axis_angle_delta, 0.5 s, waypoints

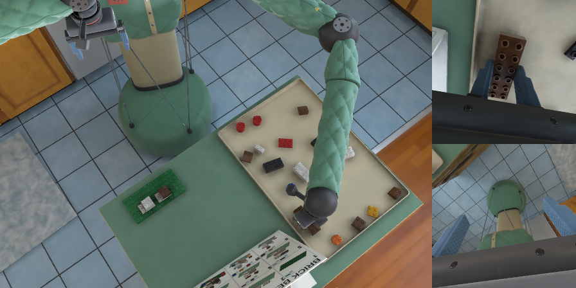R 490 -81 449, 0 0 -100, 0 -100 0, 110. L 956 391 31, 0 0 -100, -39 92 0, 31. Camera 1204 79 1335, -40 7 -91, 22 97 -3

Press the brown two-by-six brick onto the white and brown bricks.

right position: -0.1 0.0 0.0
left position: -3.1 -7.6 4.8; rotation: 0.03 0.00 1.00 12.6; gripper: 0.0
